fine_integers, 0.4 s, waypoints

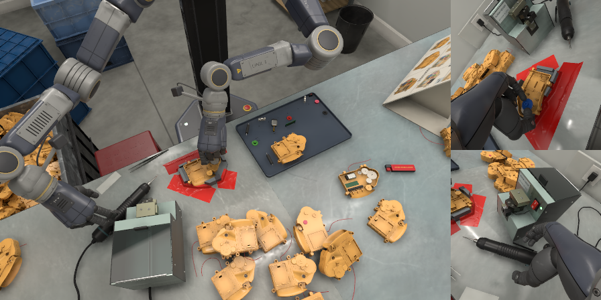R 562 -436 82, -23 20 -95, 85 51 -10, 60, tips 15 10 124, 23 84 125, 6 85 125, -10 40 66, -21 39 60. L 476 -138 36, 1 0 -100, -91 42 -1, 7, tips 18 -30 107, 18 -61 108, 7 -45 64, -10 -42 58, -22 -41 52. Base. Camera 883 -178 738, -50 11 -86, 28 96 -4
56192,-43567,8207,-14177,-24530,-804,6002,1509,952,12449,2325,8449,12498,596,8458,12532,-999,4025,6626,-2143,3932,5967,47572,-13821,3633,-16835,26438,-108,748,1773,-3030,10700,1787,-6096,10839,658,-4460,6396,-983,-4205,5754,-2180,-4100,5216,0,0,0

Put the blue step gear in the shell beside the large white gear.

56192,-43478,8231,-14058,-24552,-774,6049,1525,967,12446,2378,8457,12562,595,8478,12535,-1012,4048,6628,-2096,3959,5945,47633,-14100,3313,-16837,26440,-210,0,1791,-3324,10518,1901,-5656,10676,659,-4368,6435,-998,-4140,5805,-2149,-4102,5208,30,-30,-3
